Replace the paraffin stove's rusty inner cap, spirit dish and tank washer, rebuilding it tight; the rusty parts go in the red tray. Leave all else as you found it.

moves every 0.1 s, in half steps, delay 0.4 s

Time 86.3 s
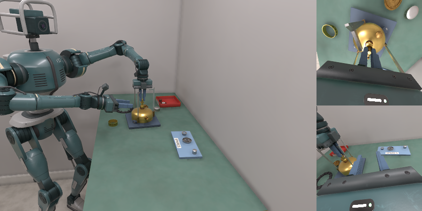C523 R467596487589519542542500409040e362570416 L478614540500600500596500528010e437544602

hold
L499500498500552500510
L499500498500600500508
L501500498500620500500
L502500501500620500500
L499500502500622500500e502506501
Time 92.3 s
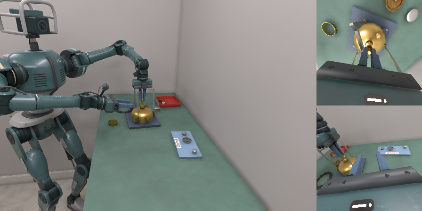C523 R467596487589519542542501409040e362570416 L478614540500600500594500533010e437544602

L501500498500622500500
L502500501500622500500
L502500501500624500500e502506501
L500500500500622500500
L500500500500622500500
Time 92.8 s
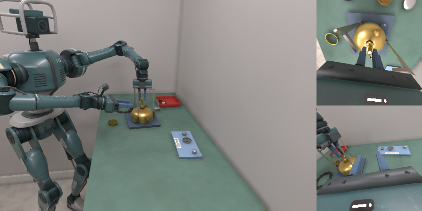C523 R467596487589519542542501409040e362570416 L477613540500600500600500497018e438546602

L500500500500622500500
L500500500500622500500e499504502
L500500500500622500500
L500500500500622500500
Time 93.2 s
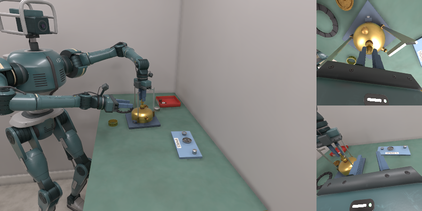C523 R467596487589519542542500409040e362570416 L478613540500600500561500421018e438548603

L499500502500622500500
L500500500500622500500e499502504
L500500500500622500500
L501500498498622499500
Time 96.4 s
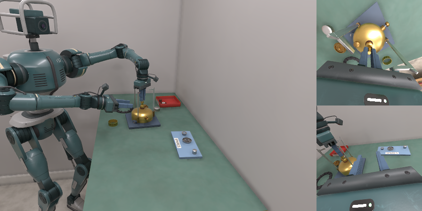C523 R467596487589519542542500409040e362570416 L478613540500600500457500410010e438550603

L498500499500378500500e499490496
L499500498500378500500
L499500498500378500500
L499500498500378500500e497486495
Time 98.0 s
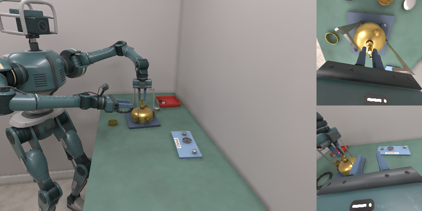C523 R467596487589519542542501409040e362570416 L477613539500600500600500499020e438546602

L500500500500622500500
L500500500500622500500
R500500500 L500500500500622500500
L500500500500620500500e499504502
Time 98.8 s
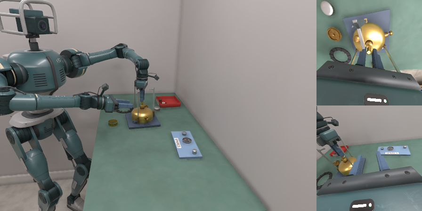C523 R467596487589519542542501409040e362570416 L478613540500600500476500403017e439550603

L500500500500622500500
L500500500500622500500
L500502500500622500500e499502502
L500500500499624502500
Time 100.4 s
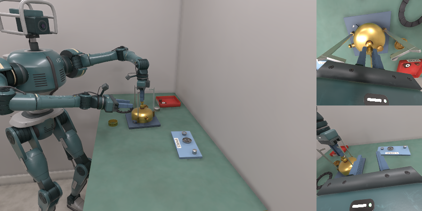C523 R467596487589519542542500409040e362570416 L477613540500600500498500600017e439554604

L500500500500378500500e499490498
L500500500500376500500
L500500500500376500500
L500500500500380500500
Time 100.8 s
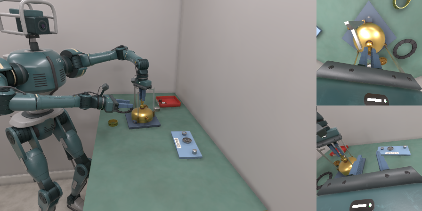C523 R467596487589519542542501409040e362570416 L478613540500600500421500561010e439553604

L500500500500378500500e499488498
L498500499500376500500
L498500499500376500500
L500500500500378500500
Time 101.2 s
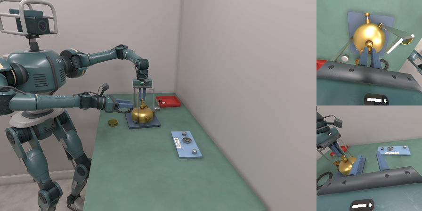C523 R467596487589519542542501409040e362570416 L478613540500600500403500477010e439552604

L500500500499378502500
L500500500499378502500e499488496
L498498499500378500500
L498498499500378500500
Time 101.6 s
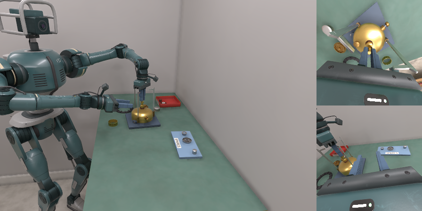C523 R467596487589519542542500409040e362570416 L478613540501600500457500409010e438550604

L498498499499378502500
L500498500499376502500e498486493
L499496498500378500500
L499496498500378500500
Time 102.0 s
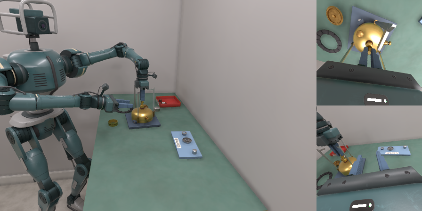C523 R467596487589519542542500409040e362570416 L478613540501600500544500410010e438548603

L498498499500386500500
L500498500498426501500
hold
L501498498500496500500
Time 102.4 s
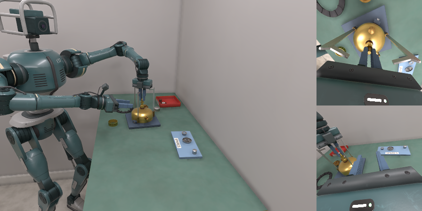C523 R467596487589519542542501409040e362570416 L478613540501600500597499478010e438546602

hold
L500500500500500500500
L500498500
L500486500
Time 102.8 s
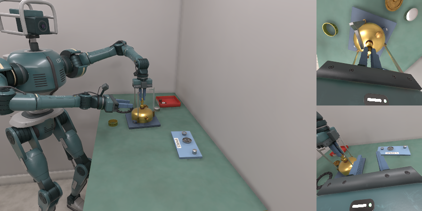C523 R467596487589519542542501409040e362570416 L478613540500600500595500531010e437545602

L496474499
L485470500500504500500
L470476502500510500500
L446494506500526500500
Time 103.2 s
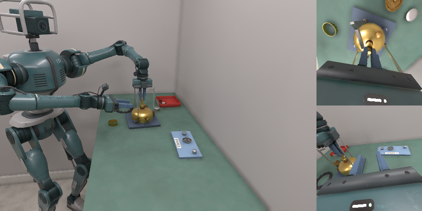C523 R467596487589519542542500409040e362570416 L478613540500600500595500532010e437545602

L426516506500546500500e487502532
L411536506500570500500e485508537
L404550508500590500500e489516532
L406566509501596502500
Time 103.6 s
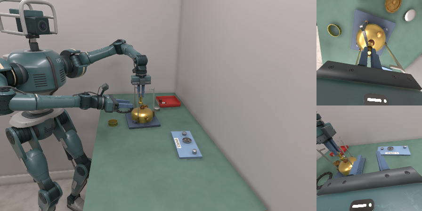C523 R467596487589519542542501409040e362570416 L474607540500600500596500529010e436543604

L417574506501594502500
L436578505499574502500e506542508
L458574503499548502500e509544505
L479562502500526500500
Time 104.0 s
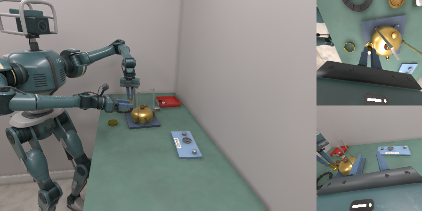C523 R467596487589519542542501409040e362570416 L457614541501600500598499481010e433545611

L492544500500512500500
L498528499
L500516500
hold
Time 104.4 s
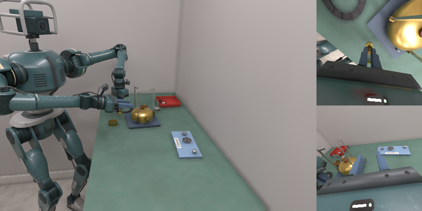C523 R467596487589519542542501409040e362570416 L443630542500600500574500433010e434553613

L500502500
hold
hold
L500500500
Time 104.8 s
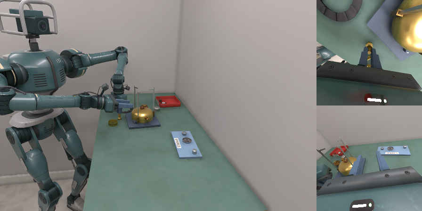C523 R467596487589519542542500409040e362570416 L442637542500600500570500429010e436556612

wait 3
L500500500500500500510
L500500500500500500508
hold
hold
L500494500
L500478500
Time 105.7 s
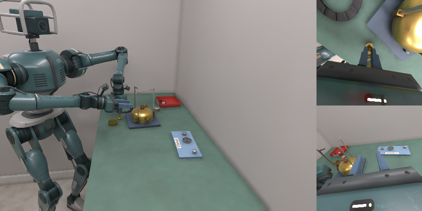C523 R467596487589519542542501409040e362570416 L442637542500600500570500429014e436556612

L504458499502502494500
L511442497504508485500
L522440494507514475505
L537456487512520464500
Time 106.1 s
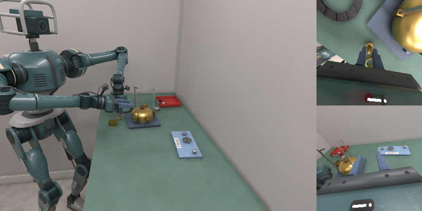C523 R467596487589519542542501409040e362570416 L442637542500600500570500429018e436556612

L549480482516524457506
L557500481521526454500e521476439
L561510484523526455506e522492436
L563508491526526453500e522518450
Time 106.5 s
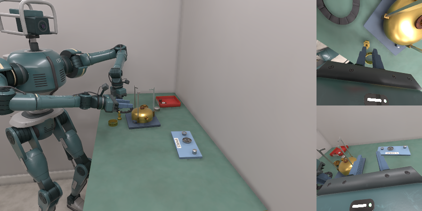C523 R467596487589519542542500409040e362570416 L444626541510599502566495425023e435552612

L563506497527524454503e521534460
L566502502529522454500e518534466
L567498506529520456500
L564498510522514465500
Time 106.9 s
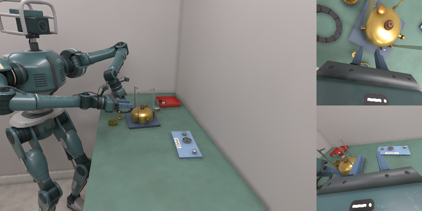C523 R467596487589519542542501409040e362570416 L456624538543590512548488413035e439547601

L557496510517510476500
L543498510510504488500
L526498505
L512500503
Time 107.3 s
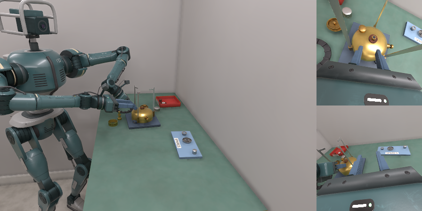C523 R467596487589519542542501409040e362570416 L469625538571568519530495405038e442554593

L502500501500502500462
hold
L500500500
hold
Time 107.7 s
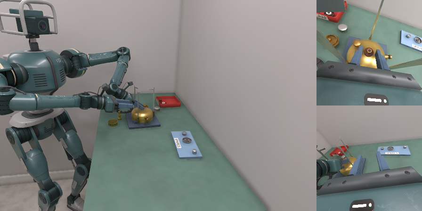C523 R467596487589519542542501409040e362570416 L479624540579557521526500403038e443554592

hold
hold
hold
hold
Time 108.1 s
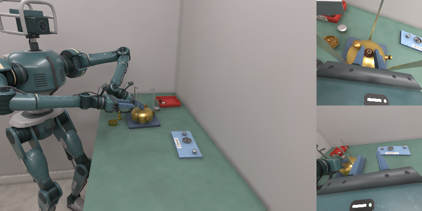C523 R467596487589519542542500409040e362570416 L479624540579557521525500403027e443554593

L500486500
L498468499
L492446498
L483428495e489462511
L469406491e484450506
L455392490e481446507
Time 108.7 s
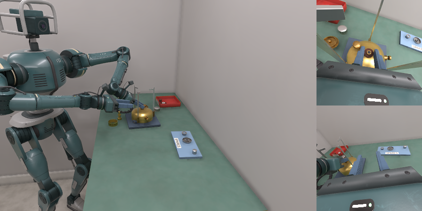C523 R467596487589519542542501409040e362570416 L479623540579557521525500403027e442554593

L455394491e479450507
L463410500
L486434521500498500500
L510460544
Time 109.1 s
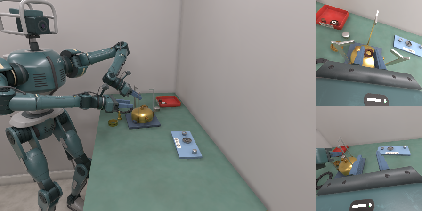C523 R467596487589519542542501409040e362570416 L474606539579558520525500403027e440546596

L541490570499496502500
L561514586499494502500e471538588
L573532595499492504500e468546585
L573540595497490503500e469556574
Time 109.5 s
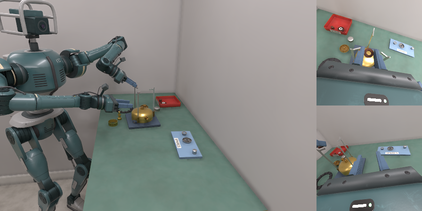C523 R467596487589519542542501409040e362570416 L468589541579558521526500403027e436538600

L574546593496488505500e473562561
L574550591498486506500e476554549
L575552589498486506500e482550534
L575554589499488504500e485538525
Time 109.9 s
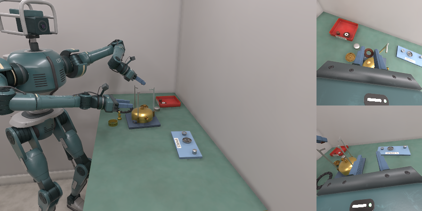C523 R467596487589519542542501409040e362570416 L481592559576560524530500405027e430545617

L575554589499488504500
L576554586499490504500
L576556586499492504500
L574558583
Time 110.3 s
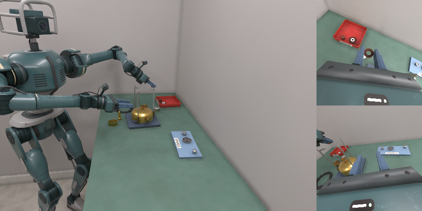C523 R467596487589519542542501409040e362570416 L497603579571564530539500408027e425557628

L574560583498498499500
L575562581
L572564576
L566564568
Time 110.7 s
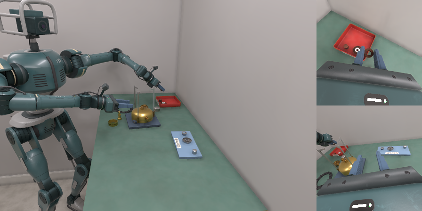C523 R467596487589519542542501409040e362570416 L513614598567566535546500411027e423561630

L547556548
L528546526
L514526508
hold
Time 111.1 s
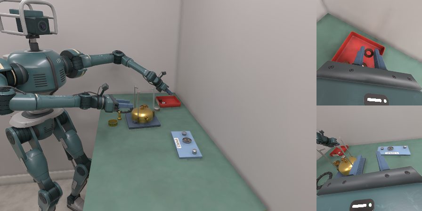C523 R467596487589519542542500409040e362570416 L528628615567566535546500411027e426564627

L501500496
hold
hold
hold
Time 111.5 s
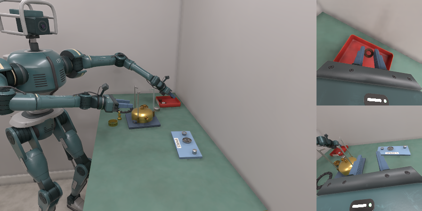C523 R467596487589519542542500409040e362570416 L533636621567566535546500411027e431568621

hold
L501500498
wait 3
L499516502
L498532501
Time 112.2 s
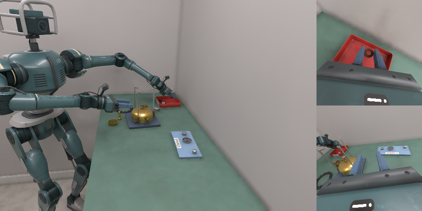C523 R467596487589519542542501409040e362570416 L533636621567566534546500411027e431568621

L498540499
L498536499500498500500
L500526500
L500516500
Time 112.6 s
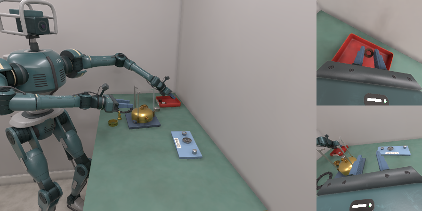C523 R467596487589519542542501409040e362570416 L533638621567566534546500411027e431568621

L500508500
hold
hold
hold
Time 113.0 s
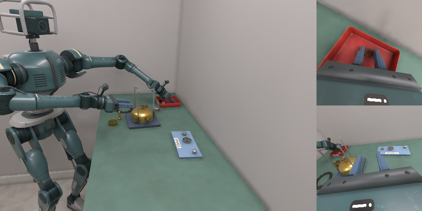C523 R467596487589519542542501409040e362570416 L533644621567566535547500412027e433571618

L500506500
L500510500
L500500500
hold
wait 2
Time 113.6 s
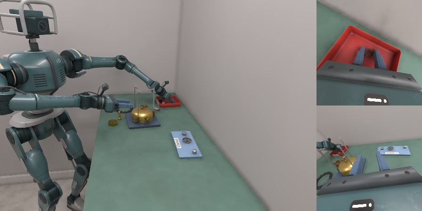C523 R466596487589519542542500409040e362570416 L533645621567565535547500412027e433572618

hold
hold
L500500500500500500511
hold
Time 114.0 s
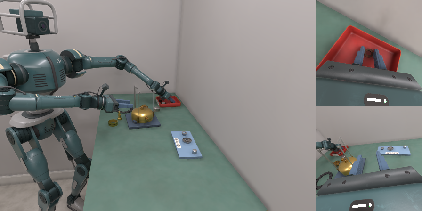C523 R467596487589519542542501409040e362570416 L533645621567566535547500412027e433572618

hold
hold
L500498500
L501484498
L500466494
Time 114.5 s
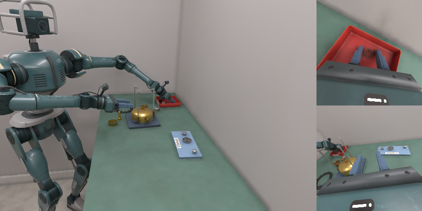C523 R467596487589519542542501409040e362570416 L533645621567566535547500412038e433572618

L498444479500496500500
L495426457502490501500
L493416438502482499500
L489416426502472499500
L487418420503466497500e533466443
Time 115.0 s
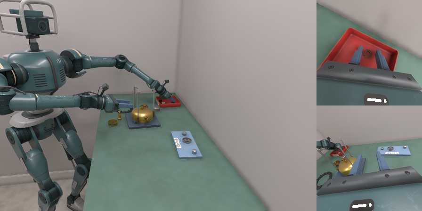C523 R467596487589519542542501409040e362570416 L533642620567566535547500412038e432570619

L486422415505466495500
L486424415508466494500
L486424417508466494500
L488428418506472493500
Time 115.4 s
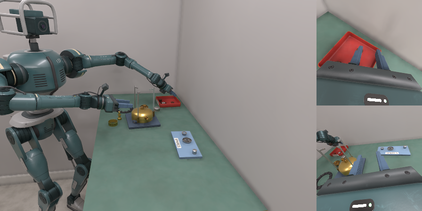C523 R467596487589519542542500409040e362570416 L531625609562565544557500418038e434565617

L489436422504482495500
L492452440503490497500
L495472459
L498488479
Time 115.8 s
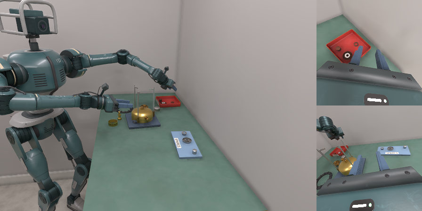C523 R467596487589519542542500409040e362570416 L528608591552560561576501435038e441559601

L500496492500500500500
hold
hold
hold
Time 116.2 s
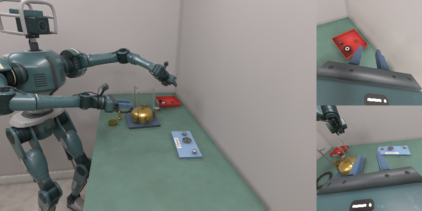C523 R467596487589519542542501409040e362570416 L527598578548557567582500442038e444555588

hold
L499500502
hold
L499500502
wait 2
